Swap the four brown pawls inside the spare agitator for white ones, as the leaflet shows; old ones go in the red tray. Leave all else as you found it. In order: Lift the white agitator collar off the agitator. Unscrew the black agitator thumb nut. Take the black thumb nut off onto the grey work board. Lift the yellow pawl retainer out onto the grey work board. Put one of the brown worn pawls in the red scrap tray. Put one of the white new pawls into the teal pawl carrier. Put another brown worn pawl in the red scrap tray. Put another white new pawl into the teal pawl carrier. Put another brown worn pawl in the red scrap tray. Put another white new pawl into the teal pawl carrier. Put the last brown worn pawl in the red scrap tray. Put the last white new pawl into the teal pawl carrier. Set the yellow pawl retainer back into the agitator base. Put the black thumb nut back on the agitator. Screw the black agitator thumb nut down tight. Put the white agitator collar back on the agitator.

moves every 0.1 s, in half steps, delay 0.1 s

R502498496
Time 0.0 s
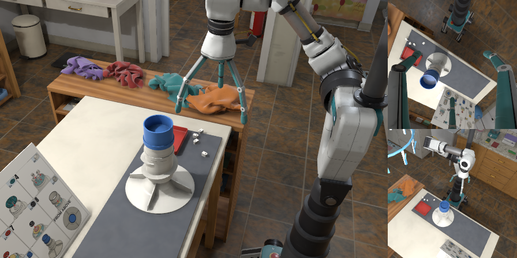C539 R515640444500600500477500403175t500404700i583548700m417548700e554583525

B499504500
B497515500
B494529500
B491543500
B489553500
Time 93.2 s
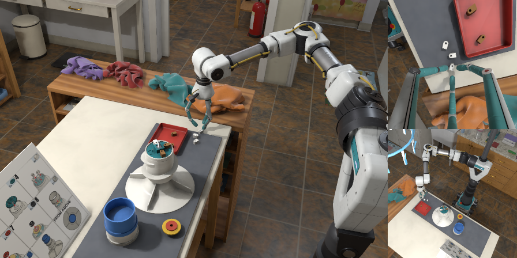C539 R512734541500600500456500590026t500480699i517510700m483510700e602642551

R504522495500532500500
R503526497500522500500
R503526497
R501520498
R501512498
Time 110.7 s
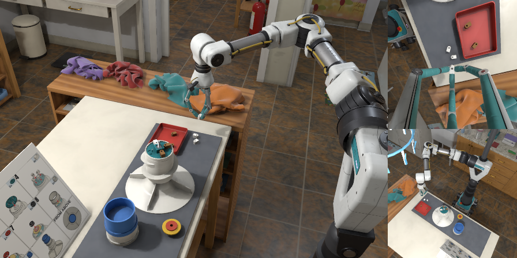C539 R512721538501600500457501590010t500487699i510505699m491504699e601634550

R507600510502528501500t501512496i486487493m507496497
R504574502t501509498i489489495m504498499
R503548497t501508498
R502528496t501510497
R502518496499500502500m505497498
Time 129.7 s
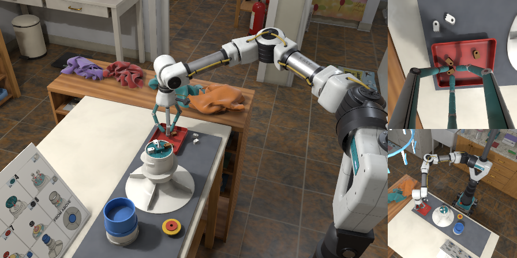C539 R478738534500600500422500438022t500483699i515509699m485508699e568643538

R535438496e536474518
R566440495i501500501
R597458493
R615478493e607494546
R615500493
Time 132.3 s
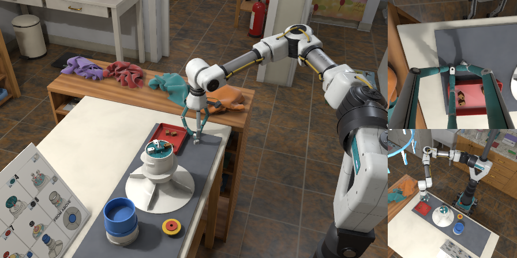C539 R507741533500600500423499437021t500482699i516509700m487507699e595644549

Rt500502501i497498500m500500502
Rt500504501i496497500m502499501
Rt500504500i496497500m504498500
Rt500502499i499499499m502499499
Rt500506498i494496498m506496498
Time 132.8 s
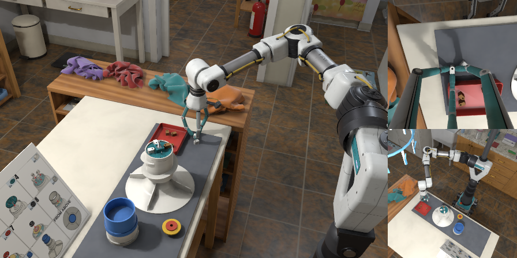C539 R507741533500600500423500437014t500486700i512507700m489506700e595644549

Rt500509497i488493496m511494496
R502494496t500509497i488493495m512493495
R502486496t500509497m511494496
R502472496i490492495m507496497e502488501
R503452499500496500500
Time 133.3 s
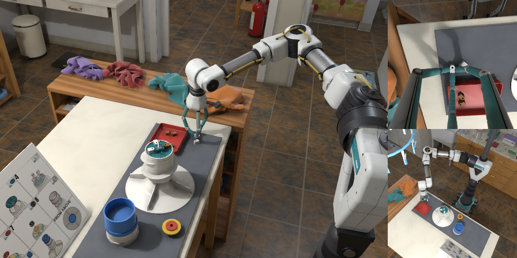C539 R507741533500600500423500437008t500488699i509507699m493504698e595644549

R500430496500484500500i491491496
R495404482501452498500
R486386463501418498500
R473380438500392500500e469458486
R465388416500382500500e456456480
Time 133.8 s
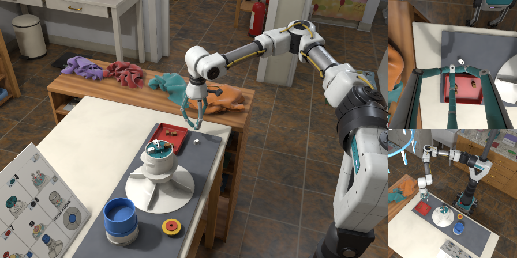C539 R506726531500600500439500421008t500488699i510507699m493504698e595639549

R460396403500378500500t500510497i489489495m509496497e442454474
R457400397501378498500t500512496i488488494m510495496e435456469
R456402394501378498500t500513495i486487493m512494495e435454464
R455402392500378500500e430458460
R455404392500378500500i486486493e430460455
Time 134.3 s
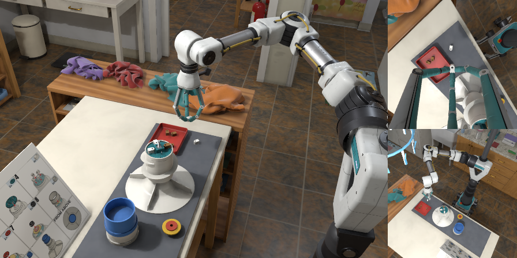C539 R497704512500600500520500402008t500488699i510506699m494504698e584629543

R456408388500376500500t500512496e428460450
R457422382500376500500e426464445
R459438372500380500500
R461460364500392500500
R463480358498412499500
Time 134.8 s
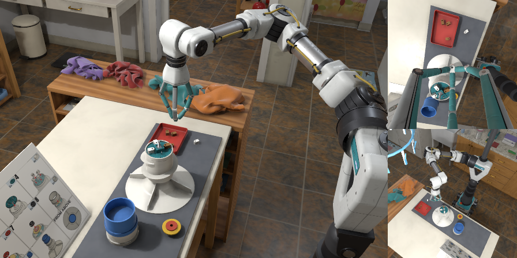C539 R487687489500600500589500454007t500488698i510506699m494504698e568621532

R465496359497444501500e424492431
R470510368499472502500t500508497i491489495m504497498
R479526401499490502500
R489540438i490489495
R495540472t500510497
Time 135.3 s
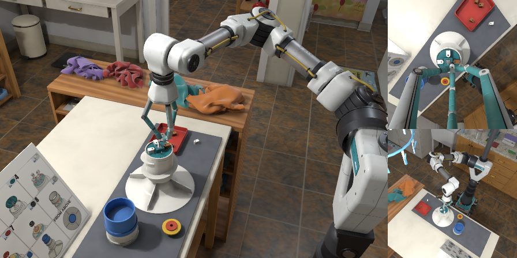C539 R480687462500600500600500493008t500487698i510506699m494503698e552619518

R500532489
R503518497
hold
Ri490488495m504498499
hold
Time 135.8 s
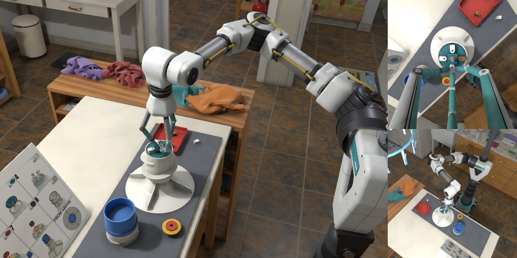C539 R480693458500600499600500493008t500487698i510506699m494503698e550622517

hold
R502498496
R503498493500504500500
R504498491500508500500
R504502491
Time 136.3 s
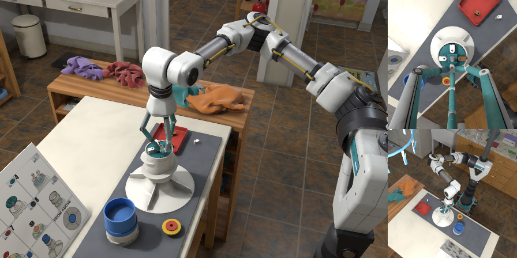C539 R480693458500600499600500492008t500487698i510505699m494504698e550622517

R504506495
R503510497
R503512499
R502512496e501504503
R502512496e501504503
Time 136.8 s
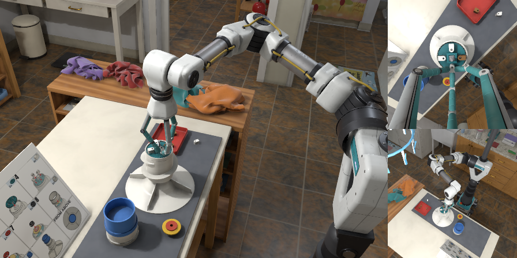C539 R480695458500600499599500489008t500487698i510505699m494504698e550623518

R502512496t501510497i489489494m503497498e501504503
R502512496
hold
hold
hold
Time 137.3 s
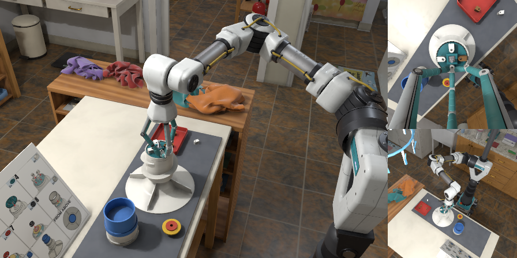C539 R480698457500600499599500489008t500487699i510506698m493503698e550623518

Rt501510497i490489495m503498499
Rt500505499i495495498m502499500
Rt500499500i500501500m499500500
Ri501500500m499500500
Rt500498500i502500500m499501500
Rt500498500i502500500m498501500
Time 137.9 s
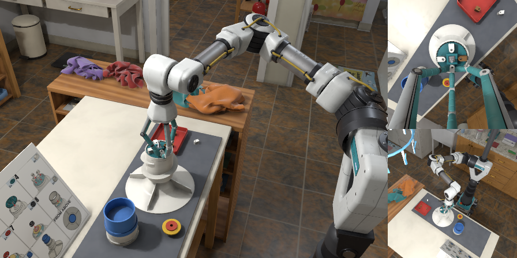C539 R480698457500600499599500489012t500485699i511507699m492504698e550623518

Rt500498500i502501500m498502500
Rm498502500
Ri502501500m495503500
Rm495503501
Rt500499500
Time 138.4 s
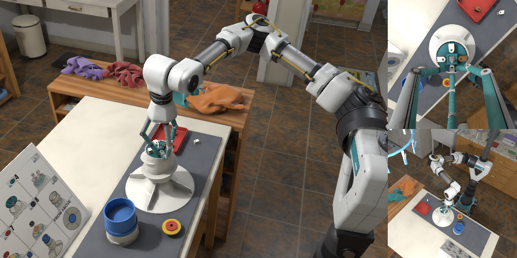C539 R480698457500600499599500489019t500483699i514508699m487507698e550623518

R502490496i501501501
R502478496
R502466496
R503458497m499501500
R503456499500508500500
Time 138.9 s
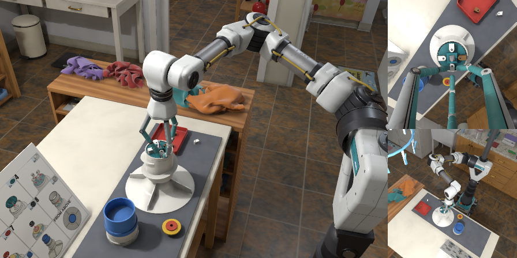C539 R480694457500600499599500489022t500482699i515509700m485508699e550622517

R503456503500518500500
R505462509500528500500e509476500
R507470519500536500500
R510482526500540500500
R511490534502542501500
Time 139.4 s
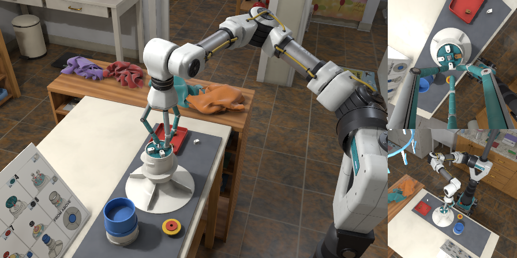C539 R481687460500600499596500473023t500482699i515509700m484509699e552618517

R511498534503542499500
R511500534503542499500
R511506529501534498500
R509516524500526500500
R507518514
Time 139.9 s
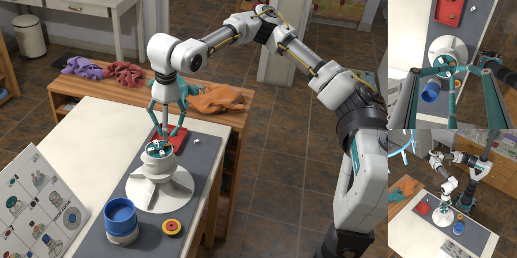C539 R483687467500600500585500447023t500482699i515509700m484509699e556618521

hold
R503504499
hold
hold
R501512498500502500500
R501526498e499506502
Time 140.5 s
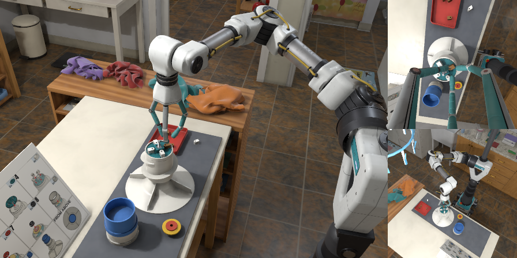C539 R483690468500600500583500444023t500482699i515509700m484509699e557619523

R501536498e498512504
R501534498
R502528496
R503522497
hold
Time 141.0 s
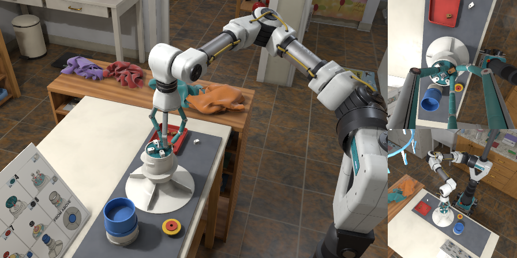C539 R483696469500600500582500443023t500482699i515509700m484509699e557621523

hold
hold
hold
Rt500504500i495497499m504498500
hold
Rt500504501i495497500m504498501
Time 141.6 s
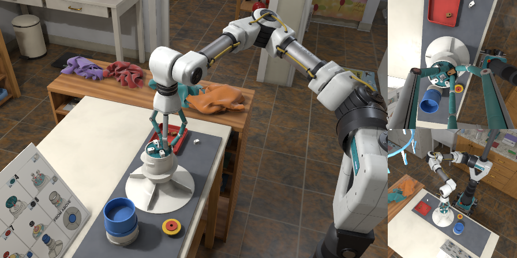C539 R483698469500600500582500443018t500485699i513507699m486508699e557622524

Rt500500501i501500500m500499500
Rt500503499i495497498m505497498
Rt500505498i492496497m508495497
R501494498t500504498i495497498m505497498
R502488496t500504498i494496498m506496498
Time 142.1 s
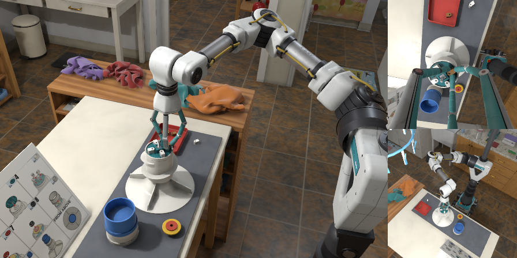C539 R483698469500600500582500443012t500487699i510506699m489506699e557622524

R502478496t500505498i493496497m507495497
R502470496t500506498i492495497m508495497
R500458500
R499442508i492495497m509495496
R495438526500514500500t500507498i491495497m509494496
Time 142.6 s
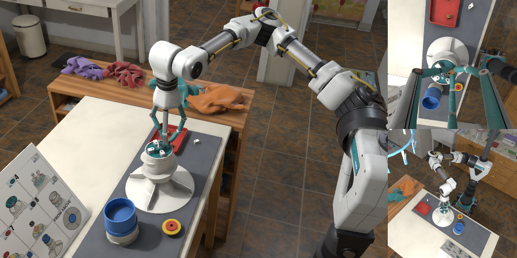C539 R483693469500600500582500443011t500487699i509505698m489506699e557620523

R487448553500542500500e517478506
R481468572500576500500e519486511
R479484581500604500500i491495496m509494496e521486512
R482498580503622499500e518496513
R483508578503632499500t500508497i490495496m510493496e516494509
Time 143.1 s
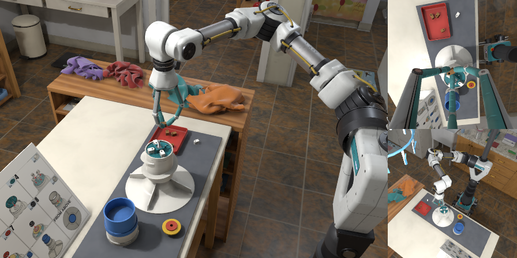C539 R479685481500600499550499413010t500487699i509505698m490506699e560616525

R486520575502634501500t500509497i489494496m511492495e514502513
R489528572502636501500t500510497i492496497m511491495e516504514
R493536569502636501500t500509497m511490495e515508516
R497542565502636501500e513510515
R497550560502636501500e511512514
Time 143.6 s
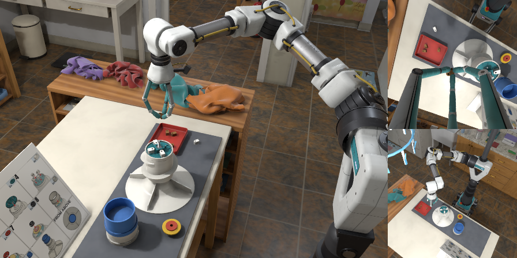C539 R477690497500600500457500410008t500488698i507504697m490506698e563616527

R500554557499636502500e510516516
R501556555499636502500e508512512
R502556554499636502500m510489495
R502556554502636501500
R502558554502636501500e504520511
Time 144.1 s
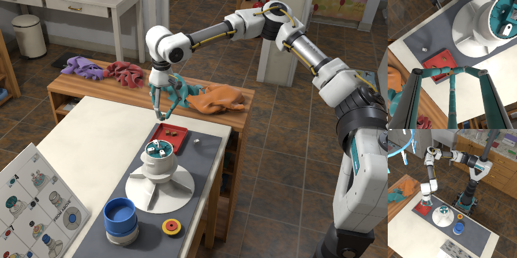C539 R476702509500600500401500486008t500488698i506504697m490506698e566618530

R503558552500636500500e499516506
R503560552499636502500e498524510
R503560547499636502500e502534514
R504564546502636501500
R502574538502618501500i494495498m511488495
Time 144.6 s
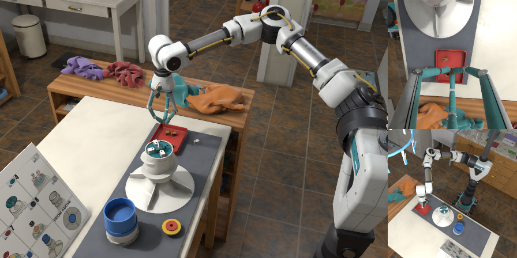C539 R476715521500600499433500574008t500488698i506504697m490506698e566622532

R503590532502588501500e489556510
R503596523499554502500e488566512
R503590512499528502500
R501570503
R501546498
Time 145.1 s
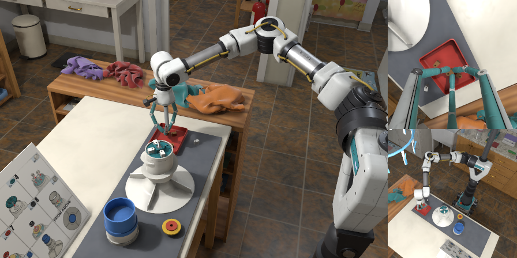C539 R476734527500600499478501598008t500487698i507503698m490505699e565632534

R502528496502500501500
R503518497i495497497m511488494
R503510497
R502504496
hold
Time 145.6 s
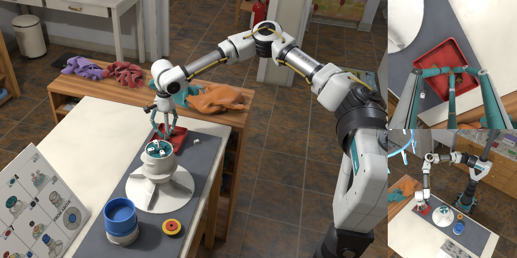C539 R477740527500600500479500598008t500487698i507503697m490505698e564636534

Rt499506498i500499500m507492496
Rt499506498
Rt499508498
Rt500506499m505494498
Rt500502499i499500500m502498499
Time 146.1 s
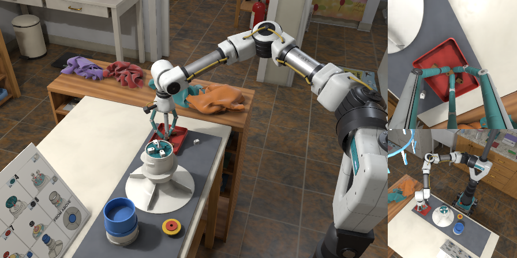C539 R476740527500600500479500598009t500487699i508503698m490505698e564636534

Rt500499500i501500500m499500500
Rt500499500i501501500m499500500
Rt500498500i502501500m498500500
Rt500498500i503501500m498501500
Rt500497500i503502500m497501500
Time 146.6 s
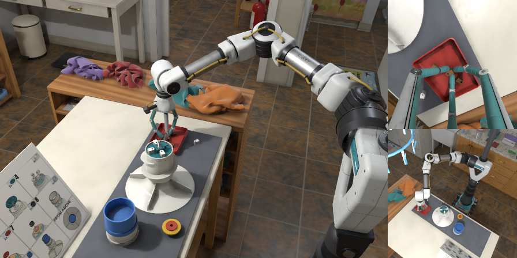C539 R476740527500600500479500598014t500484699i510504698m488506699e564636534

Ri505503500m497502500
Rt500498500i505504501m497502500
hold
Ri502502501
Rm499501501
R501494498i501501501
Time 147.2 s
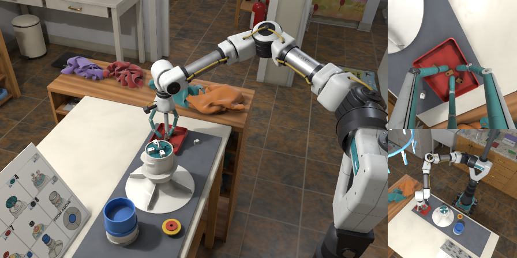C539 R476740527500600500479500598025t500481699i516509699m483509699e564636534

R501484498t500499500
R503472497
R503454497
R512440497
R540436494
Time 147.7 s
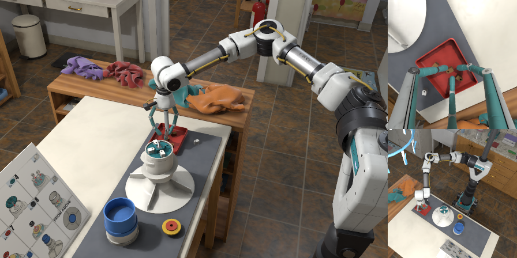C539 R477735527500600500479500598027t500480699i517510700m482510700e565635534

R576444493e569474538
R608462489e594480549
R624480488e607504555
R627500487e608528553
R615512488
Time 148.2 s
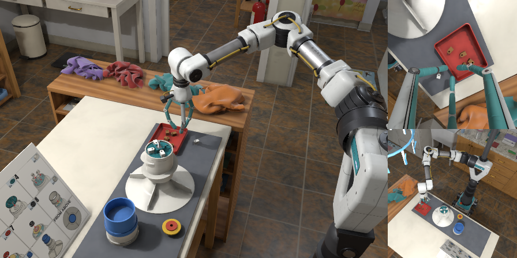C539 R494727525499600500479499598027t500480699i517510700m482510700e580630542

R581528491
R547534493
R520530496
hold
hold
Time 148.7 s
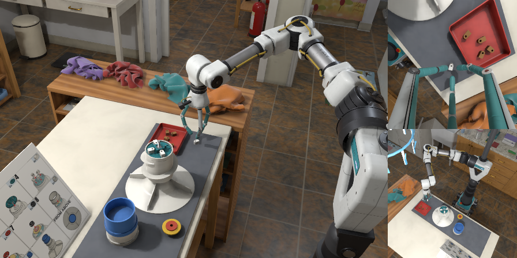C539 R507733524500600500479500598027t500480699i517510700m482510700e593636548

hold
hold
R502504496500512500500
R504510495500524500500
R507516494500534500500
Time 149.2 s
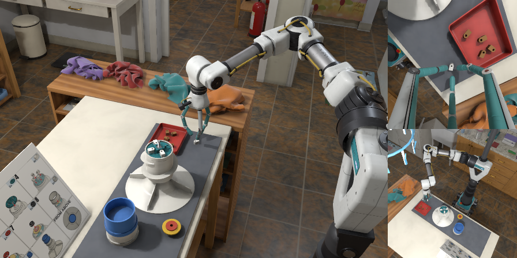C539 R507734524500600500482500598027t500480699i517510700m482510700e593636548

R507518494500536500500
R506524496500528500500
R503526497500518500500
R502526496
R502520496
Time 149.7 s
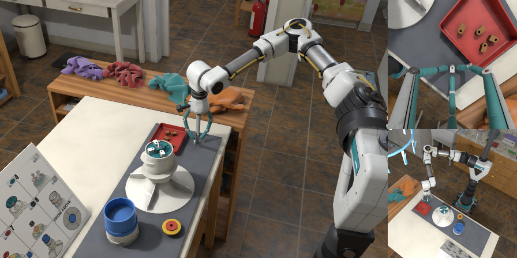C539 R508739524500600500502500600027t500480699i517510700m482510700e593638548

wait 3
R501498498
hold
hold
Rt500504501i495497500m505497500
Rt500510501
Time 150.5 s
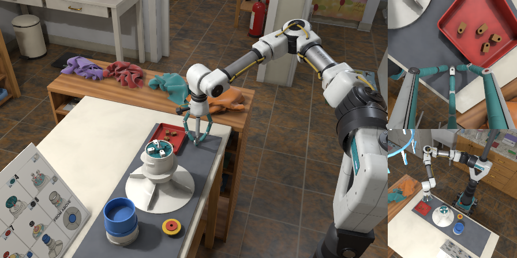C539 R508741524500600500502500600027t500480699i517510700m482510700e592639548

Rt500505500i495497500m505497500
Ri499499500m501500500
Rt500505498i492495497m507496497
Rt500510497i487493495m513493495
R501492498i490494496m510495496
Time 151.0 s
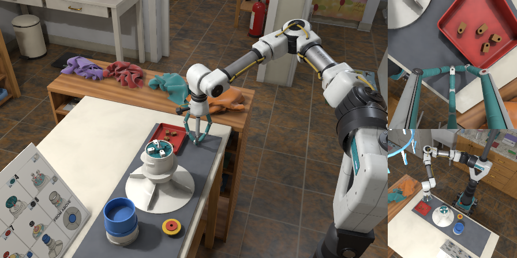C539 R508741524500600500502500600014t500487699i512507700m488506699e592639548

R501482498t500509496i490492495m508496497
R501466498i490490495m506496498
R503448497t500509497
R500424491500502500500i490489495m507496497
R494400480t500510497
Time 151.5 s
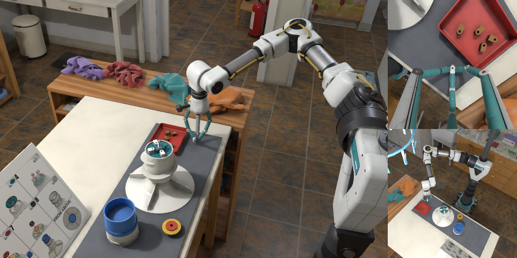C539 R508737524500600500502500600009t500488698i510507699m492504698e593638548

R482382463500502500500i489489495
R472380441500502500500i489488494e467450481
R463386426501504498500t500511496m507496497
R457392415m508496497
R453396409500504500500t500512496i488487494
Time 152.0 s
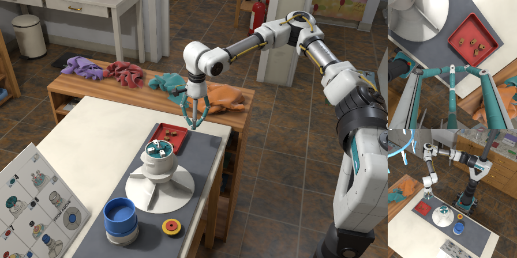C539 R504715516500600500504500600009t500488699i510506699m492504698e590630546

R453396409m508495497
R454398407500504500500i488486494e438444452
R453402404i487486493e436444447
R453412395t500513496m508495497e432448441
R453430385498502499500t500513495i486485493e430454436
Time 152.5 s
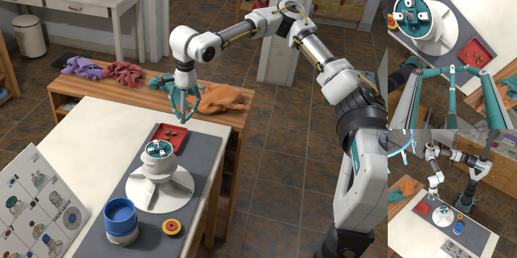C539 R494694498500600500507500600009t500488698i510506699m493504698e577618537

R457454377t500514495e429462433
R461482373500502500500
R468510391
R480534423
R489542460
